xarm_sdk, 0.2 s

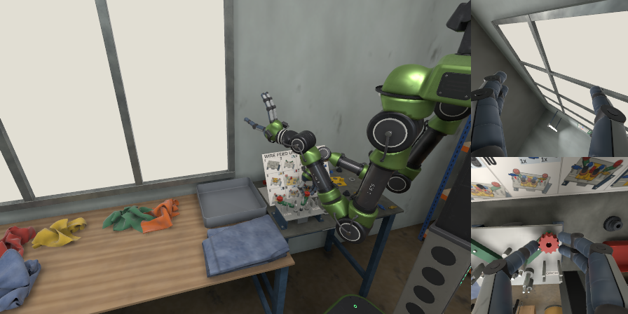R 514 -23 107, 0 -1 -100, -29 -96 1, 30, tips 0 -26 145, 12 21 146, -12 21 146. L 561 326 630, 77 16 62, 60 13 -79, 126, tips 0 75 145, 12 -74 147, -12 -74 147. Base. Camera -204 973 924, 73 -52 -45, -58 -81 -1
right.set_servo_cartesian([513.5, -23.1, 107.0, 179.2, -0.2, -17.0])
right.set_gripper_position(199)
right.move_thumb(0.0, -25.5, 144.9)
right.move_index(11.5, 21.3, 146.0)
right.move_middle(-11.5, 21.0, 146.3)
left.set_servo_cartesian([560.7, 325.8, 630.2, -52.0, 0.0, -78.0])
left.set_gripper_position(850)
left.move_thumb(0.0, 75.2, 145.4)
left.move_index(11.5, -74.0, 146.6)
left.move_middle(-11.5, -74.0, 146.6)
base.move(0.0, 0.0, 0.0)

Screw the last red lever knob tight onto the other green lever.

right.set_servo_cartesian([514.8, -22.2, 108.0, 179.8, -0.1, 20.5])
right.set_gripper_position(162)
right.move_thumb(0.0, -22.6, 145.9)
right.move_index(11.5, 18.2, 147.0)
right.move_middle(-11.5, 18.0, 147.3)
left.set_servo_cartesian([560.6, 325.7, 630.3, -51.9, 0.2, -78.0])
left.move_index(11.5, -74.1, 146.5)
left.move_middle(-11.5, -74.1, 146.5)
